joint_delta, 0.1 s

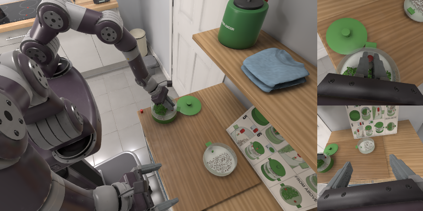R joints 90 8 45 126 93 55 -1, 243 -406 306, 82 -4 -58, -5 -100 1, 94. L joints -22 47 55 67 149 28 9, 484 -42 92, 43 -44 -79, -71 -70 0, 14. Torso joints 919. Base. Camera 198 -515 838, 25 55 -80, 88 -47 -5

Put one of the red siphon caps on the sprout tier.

R500501500499500500501500 L500518500485504502495486 B500500500
